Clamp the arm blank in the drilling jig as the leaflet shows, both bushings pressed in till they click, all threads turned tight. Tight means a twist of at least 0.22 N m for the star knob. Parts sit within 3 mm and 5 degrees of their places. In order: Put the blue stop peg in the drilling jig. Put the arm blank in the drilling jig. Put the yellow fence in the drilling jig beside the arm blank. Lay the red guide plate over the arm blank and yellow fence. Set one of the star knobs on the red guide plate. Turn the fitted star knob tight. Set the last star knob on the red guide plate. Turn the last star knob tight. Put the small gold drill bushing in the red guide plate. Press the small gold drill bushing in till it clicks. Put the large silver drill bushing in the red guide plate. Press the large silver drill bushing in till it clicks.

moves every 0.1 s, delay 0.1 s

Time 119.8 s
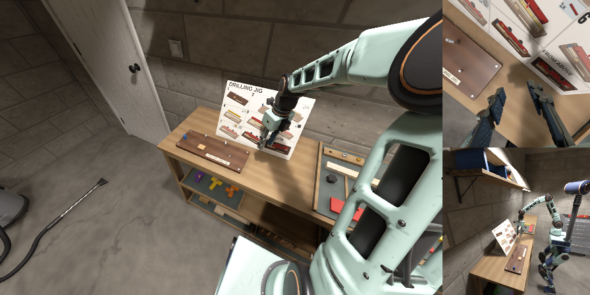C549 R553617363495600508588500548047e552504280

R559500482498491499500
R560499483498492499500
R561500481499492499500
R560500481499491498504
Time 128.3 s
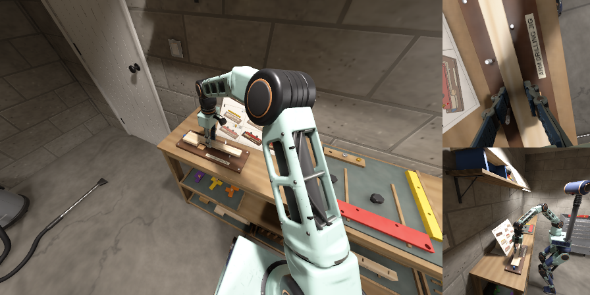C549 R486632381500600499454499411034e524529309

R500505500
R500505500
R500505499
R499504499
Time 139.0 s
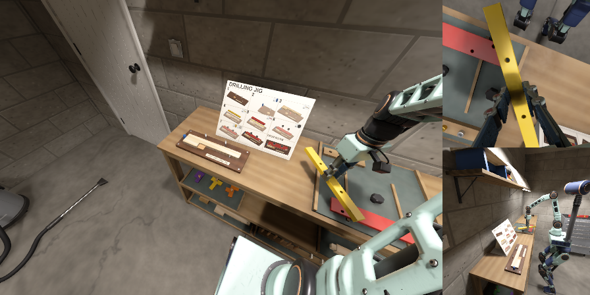C549 R597612322501600500401501483029e553497260

R446498536501486501500
R447499536501487501500
R447498536500487501500
R447498536500487501500
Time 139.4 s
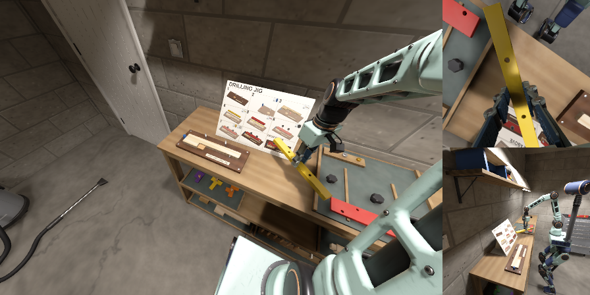C549 R573611337500600500407500463029e549498264

R447499536501487501500
R447499536501487500500
R446499535501486500500e494511526
R446499535501486501500
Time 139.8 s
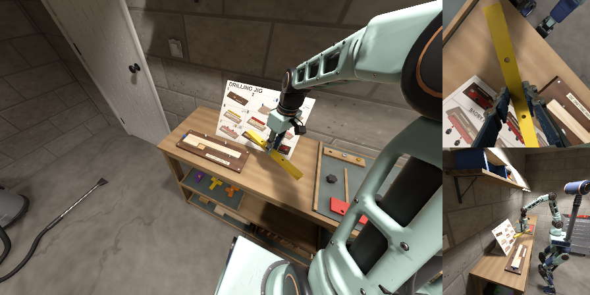C549 R549611353500600499417500445029e546501275

R447499534501487501500
R444500535501487501500
R445501533501487500500
R444502532501487501500
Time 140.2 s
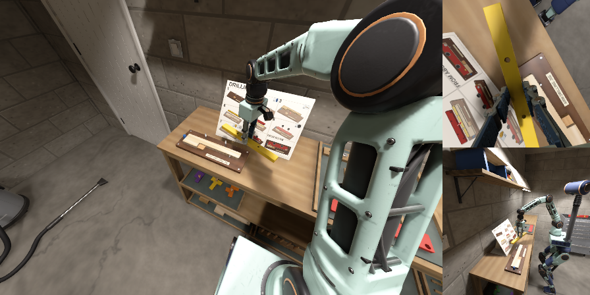C549 R525611368500600499430500429029e541508288

R444503531501487501500
R445504530501487501500
R450507526501488500500
R467515517501492500500
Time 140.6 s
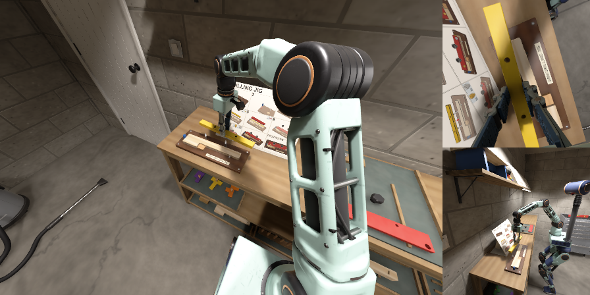C549 R500612382500600499446499416029e531521303

R484522509501496501500
R496519503
R500512500
R501505500
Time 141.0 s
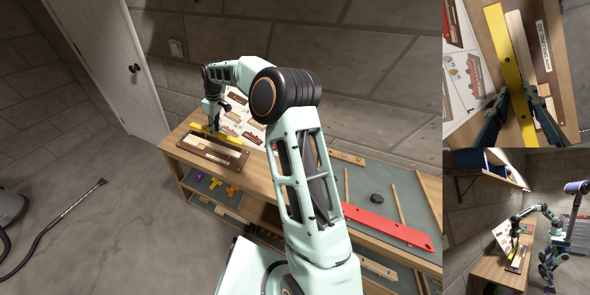C549 R491620387500600500453500412029e525529309

hold
hold
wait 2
R499501500
R499503500500499500500
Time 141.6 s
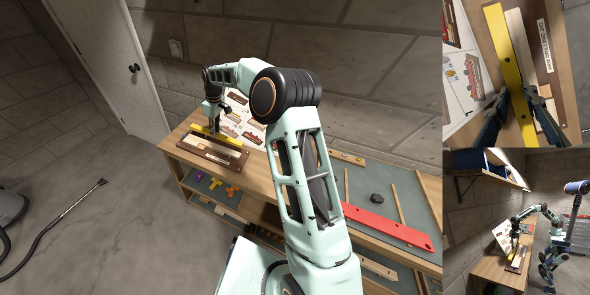C549 R491621387499600500453500412029e526529309

R500504500
R500505500e503502503
R500505500
R500505500
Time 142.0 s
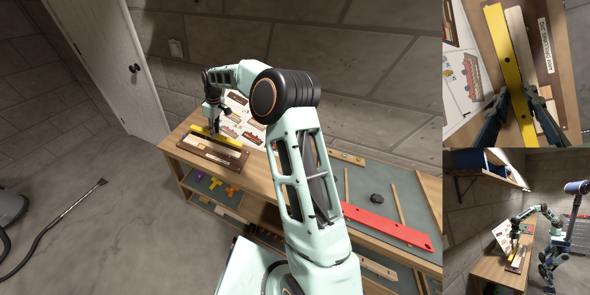C549 R491623387500600500454500411029e526530310

R501505500499500501500
R501505500499500502500
R501505500499500503500
R501504500
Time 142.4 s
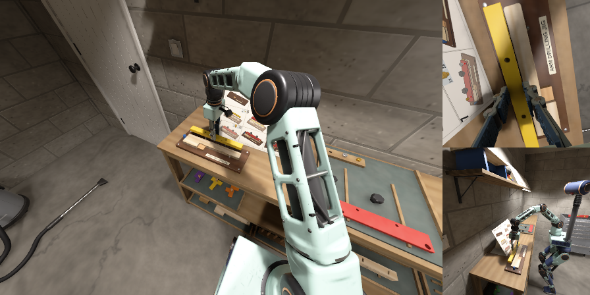C549 R491626387498600499453498412029e527531311

R500505500
R500505500
R500505500
R500505500
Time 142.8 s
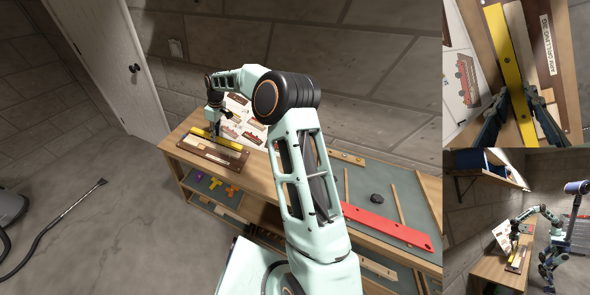C549 R491628387497600499454497411029e528531311

R499505500501500498500
R499505499
R499505499501500498500
R499505500
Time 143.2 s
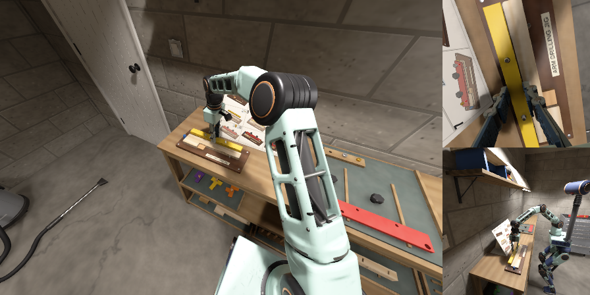C549 R491630387499600500454499411029e527532312

R499506500
R500506500
R500505500
hold
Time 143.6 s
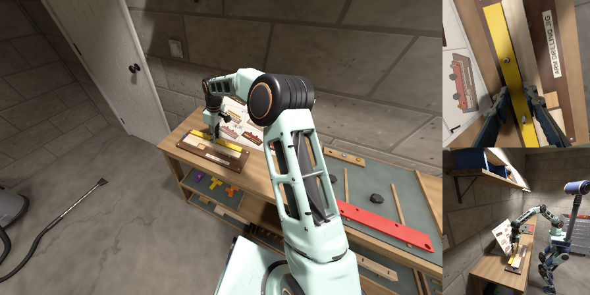C548 R491632387500600500454500411029e526532312

R500500500
hold
hold
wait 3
R500501500500500500511
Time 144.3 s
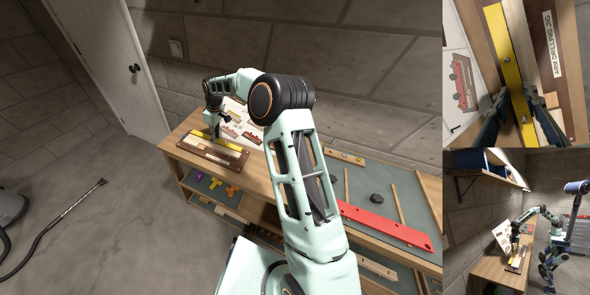C549 R491632387499600500454500411029e526532312

hold
hold
R499501499
hold
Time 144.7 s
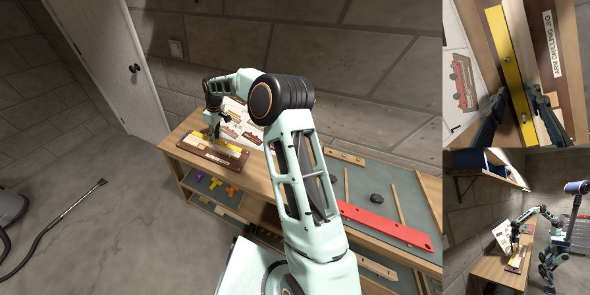C549 R491632387499600500454500411040e526532312

hold
hold
R500486500
R503473498
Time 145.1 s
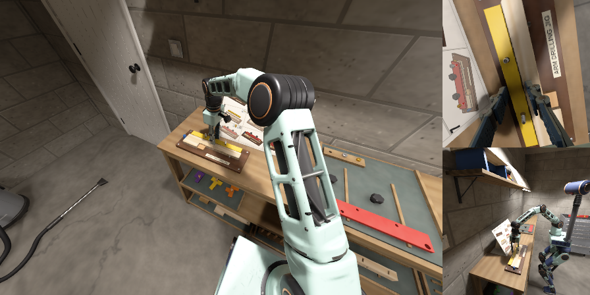C549 R491632387499600500454500411039e526532312

R516468490
R532472480
R544481472
R550490467499500499503
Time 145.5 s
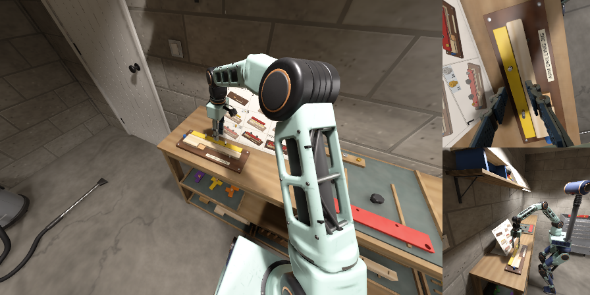C549 R498620382499600501454500411040e530523305

R552495465
R553496464499500500505
R553496465
R552497465499500500504e520482469
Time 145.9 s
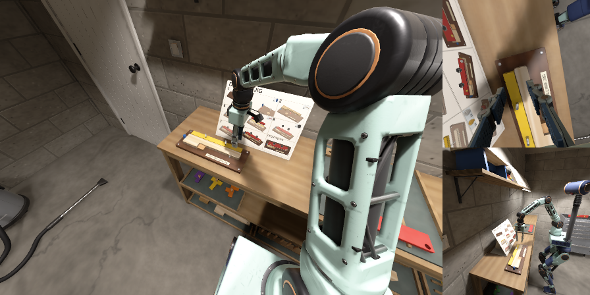C549 R521617367500600501454500411047e541509290

R553498465e518484470
R553499465499499499505e513487471
R551499465
R552500465499500499506
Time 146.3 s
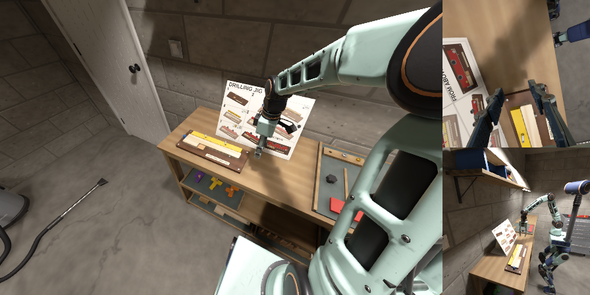C549 R544616352499600501454501411056e548502275

R554500465
R553500465499500500506
R552500465
R552500465499500499505
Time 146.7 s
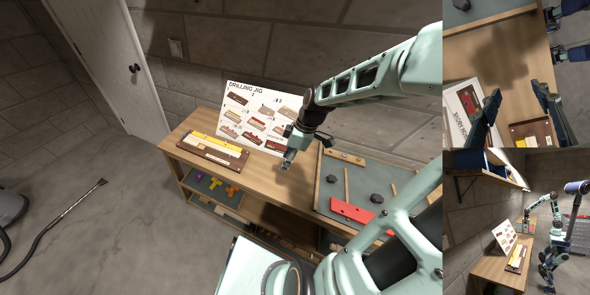C549 R567616336499600501454501411067e551498264

R553500465
R553501465499500500504
R552501466
R552501465499500499503
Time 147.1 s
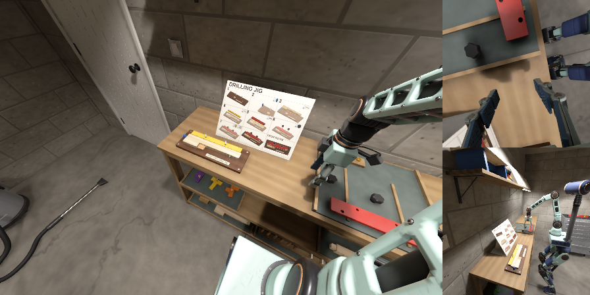C549 R590616321499600501454500411076e554496258

R551502465
R553503465
R552504466
R552504466
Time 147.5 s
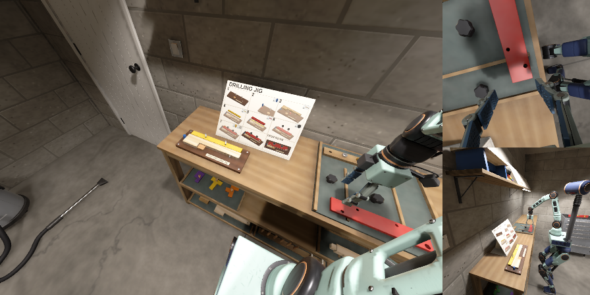C549 R614617305500600501454500411079e559497256

R550505467
R546508469
R532515479
R517520489e520508502
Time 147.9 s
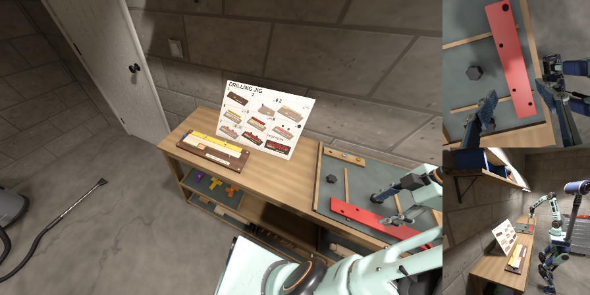C549 R635620290500600500454500411079e570500258

R506518497
R501511500
R499505501
R500501500500500500500
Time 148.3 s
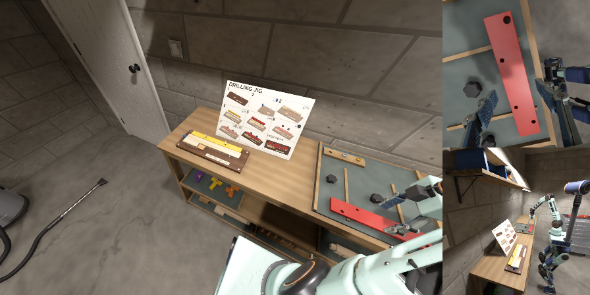C549 R640627287500600500454500411079e576503258

hold
R500500500
R500502500
R500513500
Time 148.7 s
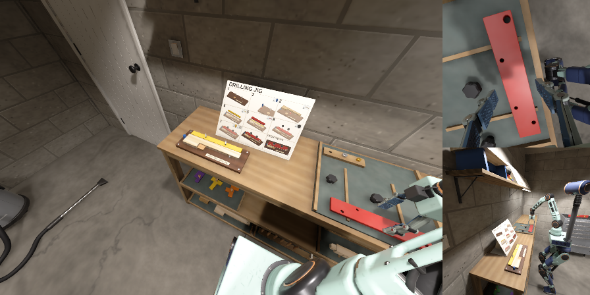C549 R640627287500600500454500411079e576503259

R500523499
R501524499500500499500
R500518500500500499467
R499510500
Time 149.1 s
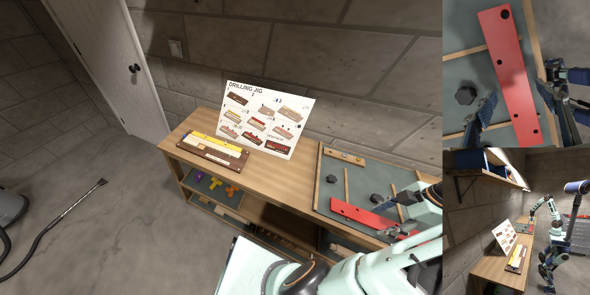C549 R640635287500600500454500411079e580506261

hold
hold
hold
hold
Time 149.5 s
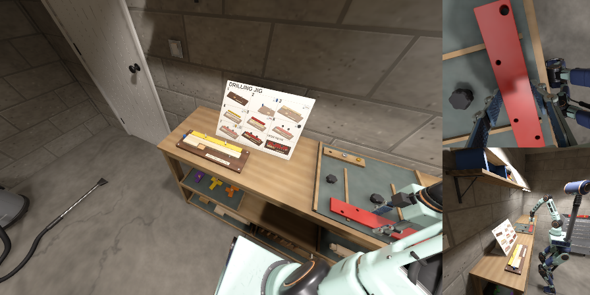C549 R640638287501600500454500411057e581506261

hold
hold
R500485500
R498471502
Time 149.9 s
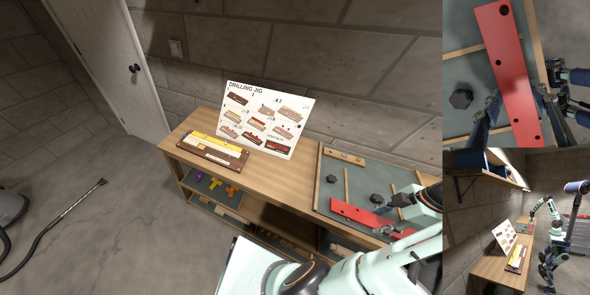C549 R640637287500600500454500411057e581506261

R485464510
R469466519
R456474527
R450481532
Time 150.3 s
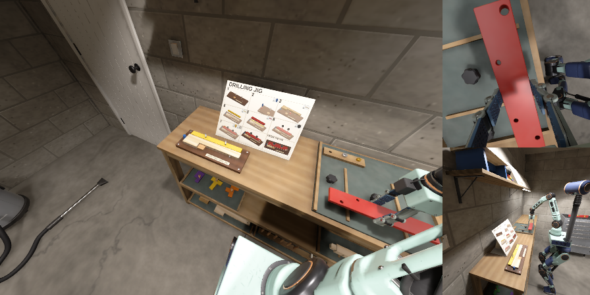C549 R631622293501600500454501411057e570501258

R449487533
R447490534
R447492533
R447493534500500501500
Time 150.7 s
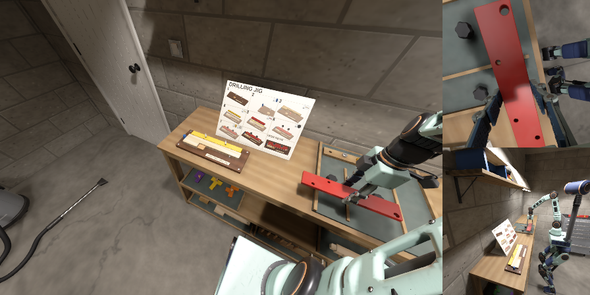C549 R608617308501600500454500411057e558497256

R447494535
R447495534
R447496534
R447497534
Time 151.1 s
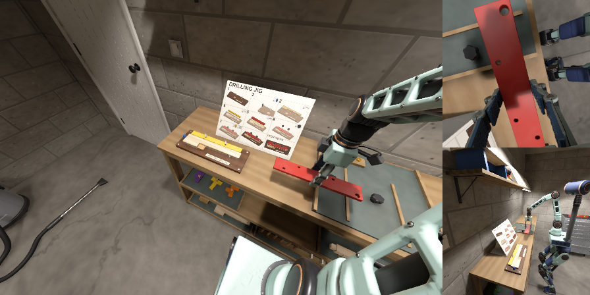C549 R584615323501600499454500411057e552496257

R446497535
R447497535
R447498534
R447498534
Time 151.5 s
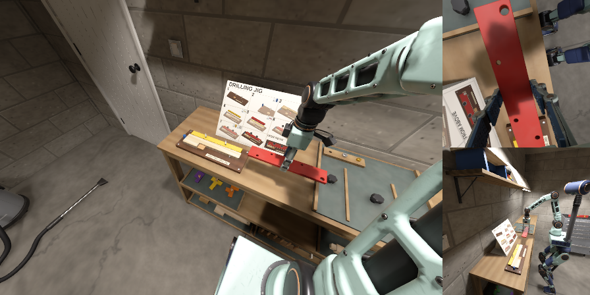C549 R560614338501600499454499411057e549497263

R447498534
R446499535
R446499534e493513530
R447499534
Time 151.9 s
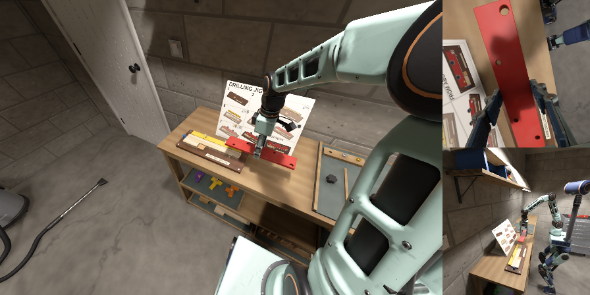C549 R536613354501600498454499411057e546501275

R447500534
R447500534
R447501534
R447502534
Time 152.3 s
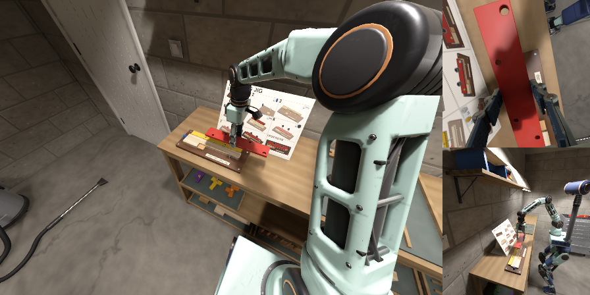C549 R513613369501600498454499411057e540510290

R449505533
R454508530
R469515520
R486522509
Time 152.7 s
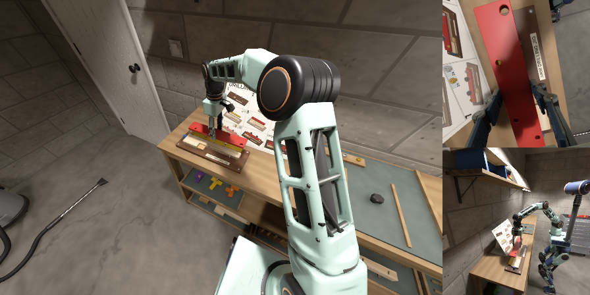C549 R491617382501600498454499411057e528523305

R496519503
R500511501501500501500
hold
R501500499
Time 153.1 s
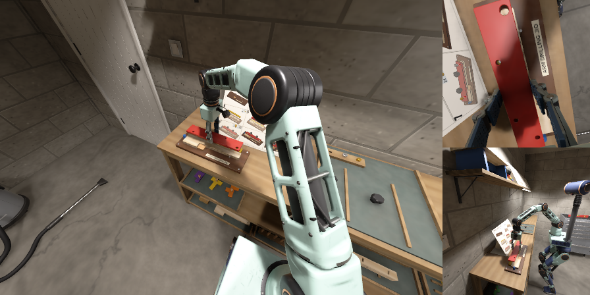C549 R489624384500600499454499411057e525528308

R500499500
hold
hold
R500501500
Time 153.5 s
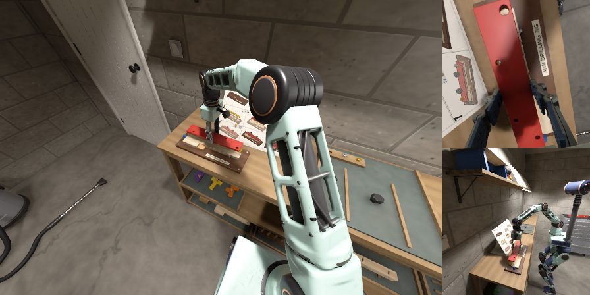C549 R489624384500600499454499411057e525528308

R499504500500500499500
R499505500
R499504500
R500503500
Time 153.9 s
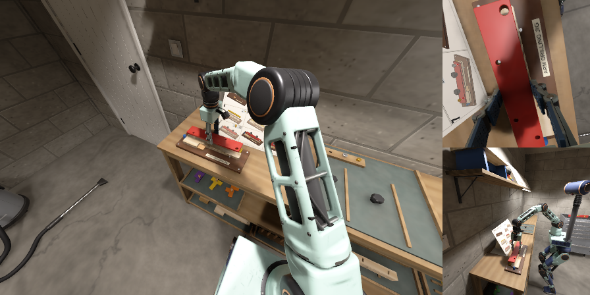C549 R489626384501600499454500411057e525529309

R500504500e503502503
R500505500
R500505500499500501500
R501504500499500503500
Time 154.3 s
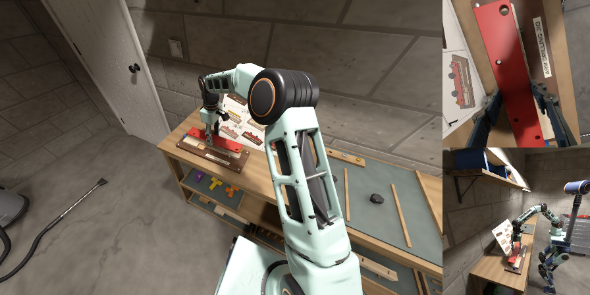C549 R489628384501600499454499411057e525530310

R501504500499499503500
R501503500499499502500
R500504500
R500504500
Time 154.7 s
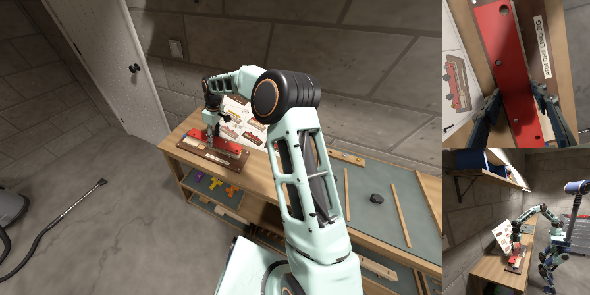C549 R489631384497600497455496411057e527531311

R500504500
R500504500500500499500
R499505500500500497500
R498504500501500496500
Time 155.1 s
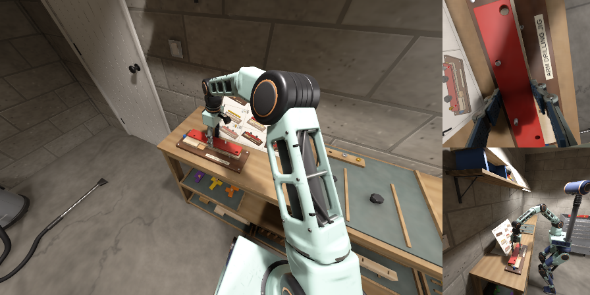C549 R489632384498600498455497411057e527531311

R499504500
R499505500
hold
R500500500500500500500
hold
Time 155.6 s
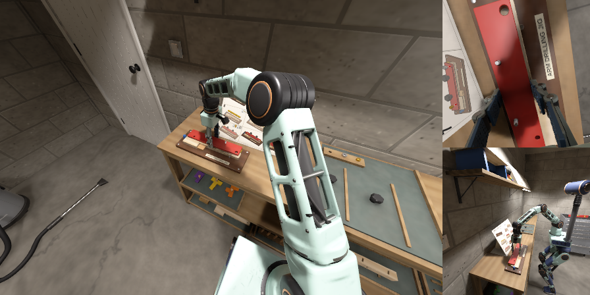C548 R489633384501600499454500411057e525531311

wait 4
R499499500
R499498500
R499497499499500499500
R498497499499499496500
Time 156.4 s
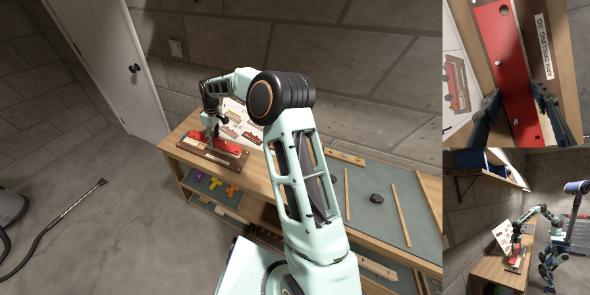C549 R489632384501600499454500411057e525531310

R498499498500499496500
R498502498
R499504498
R499506499498499501500
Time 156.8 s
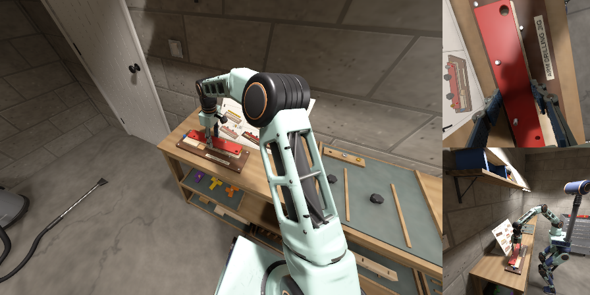C549 R489632384505600499454502411057e523531310

R500506499498499502500
R500507499
R500499499
R499499499499500499500
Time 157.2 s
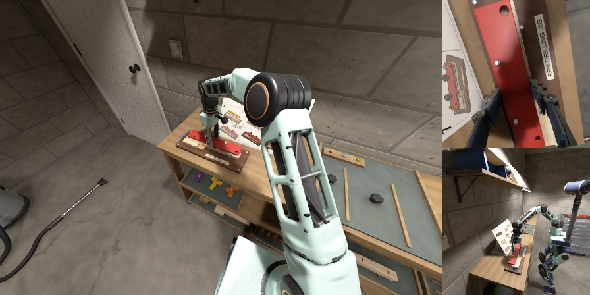C548 R489633384502600499455500411057e524532311

hold
hold
hold
hold
R500499499500499501500
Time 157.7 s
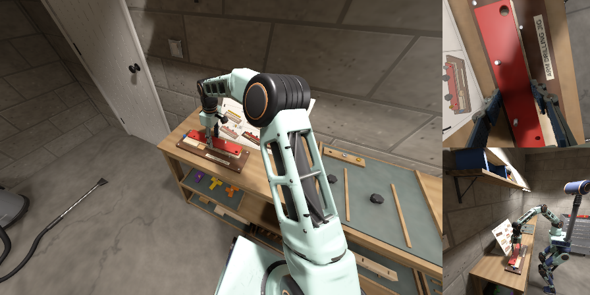C549 R489632384503600498454500411057e523532311

R500498499
R500497498500499501500
R500497497503498501500
R500498496504498501500
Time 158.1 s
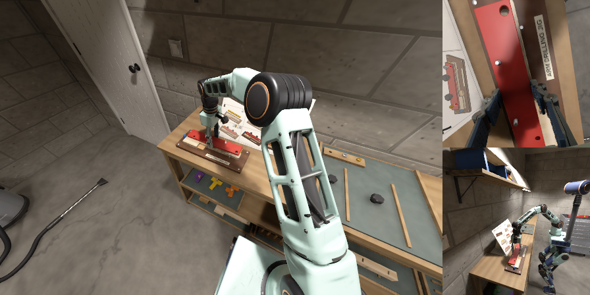C549 R489632384502600498455500411057e524531310

R500499496
R499502497
R499504497
R499505497497498500500
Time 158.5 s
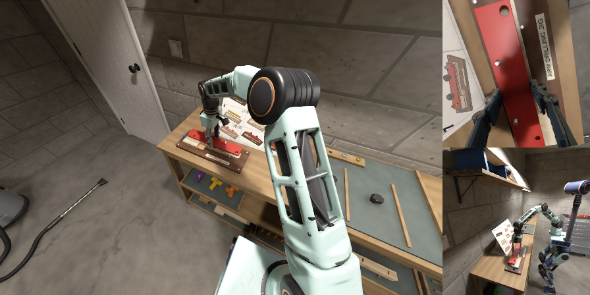C549 R489632383501600503455503411057e525529309

R499506498496498499500
R499508498496498499500
R500499500501500500500
hold
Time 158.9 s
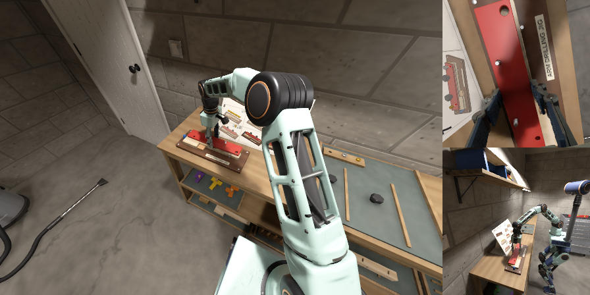C548 R489633384502600499455500411057e524531311

hold
hold
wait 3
R500498500
R500497500499500500500
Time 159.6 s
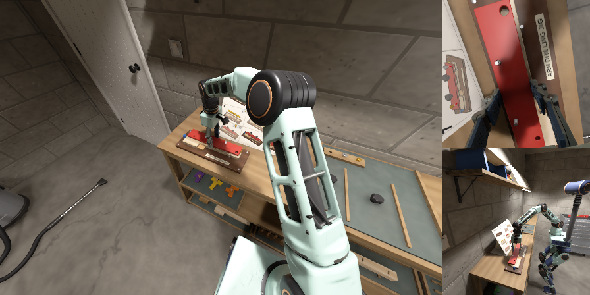C549 R489632384501600500455501411057e525530310

R500497500496500498500
R500498500493500496500
R500500500
R500502499499499499500
